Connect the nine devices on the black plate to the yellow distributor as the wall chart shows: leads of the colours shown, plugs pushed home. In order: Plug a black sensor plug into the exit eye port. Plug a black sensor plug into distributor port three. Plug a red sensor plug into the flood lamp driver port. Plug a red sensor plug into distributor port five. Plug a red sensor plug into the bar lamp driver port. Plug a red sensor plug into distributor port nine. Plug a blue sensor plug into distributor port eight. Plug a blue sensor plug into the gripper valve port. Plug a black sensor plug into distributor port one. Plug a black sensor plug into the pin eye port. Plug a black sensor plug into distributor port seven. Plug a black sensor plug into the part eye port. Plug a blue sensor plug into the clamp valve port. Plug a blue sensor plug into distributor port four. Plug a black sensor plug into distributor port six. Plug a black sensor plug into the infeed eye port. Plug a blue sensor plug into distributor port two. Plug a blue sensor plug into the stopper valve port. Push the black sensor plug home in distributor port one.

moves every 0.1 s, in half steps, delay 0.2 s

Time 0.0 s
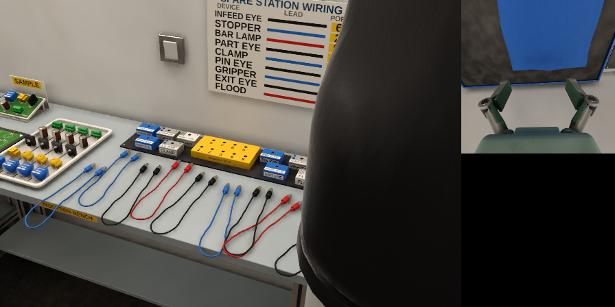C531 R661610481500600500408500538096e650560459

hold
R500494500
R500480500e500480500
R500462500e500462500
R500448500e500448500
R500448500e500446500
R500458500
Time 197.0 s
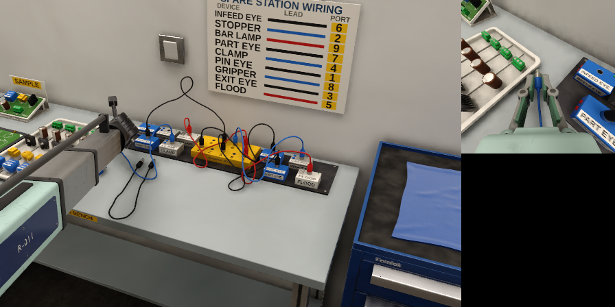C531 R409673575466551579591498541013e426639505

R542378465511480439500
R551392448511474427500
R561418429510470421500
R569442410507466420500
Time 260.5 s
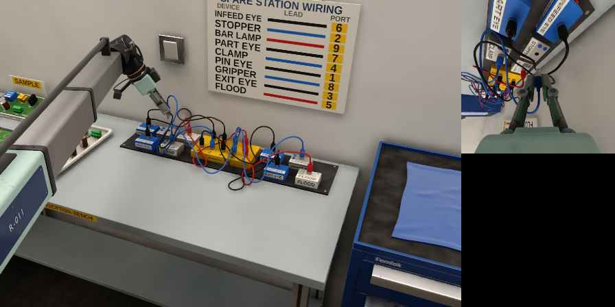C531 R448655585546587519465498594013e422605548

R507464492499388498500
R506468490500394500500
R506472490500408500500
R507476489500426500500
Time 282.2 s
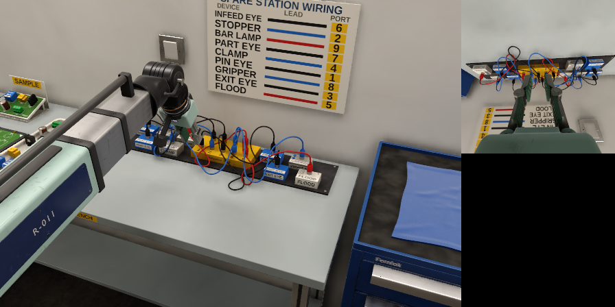C531 R477641509519587546408500538023e457595460

hold
R500500500500500500540
R500500500500500500540
R500500500500500500540
R500500500500500500540
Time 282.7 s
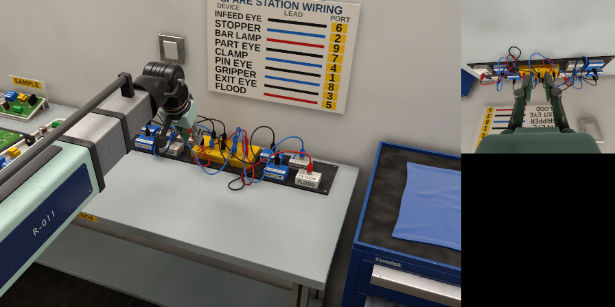C531 R477641509519587546408500538031e457595460

R500500500500500500540
R500500500500500500531
hold
hold
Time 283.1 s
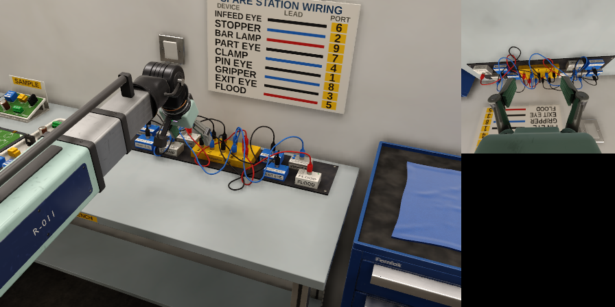C531 R477641509519587546408500538096e457595460

hold
hold
hold
hold
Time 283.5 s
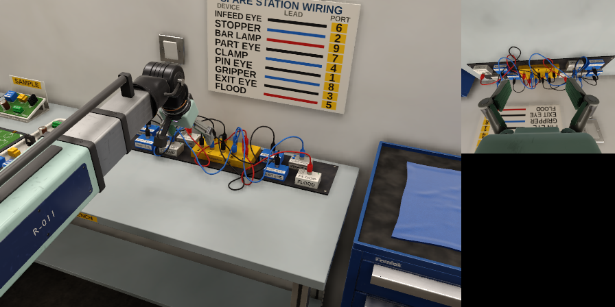C531 R477641509519587546408500538096e457595460

hold
hold
hold
hold
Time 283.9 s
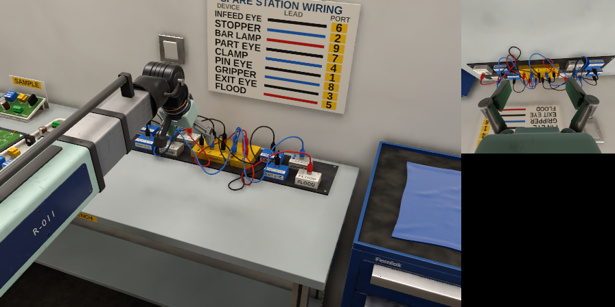C531 R477641509519587546408500538096e457595460

done
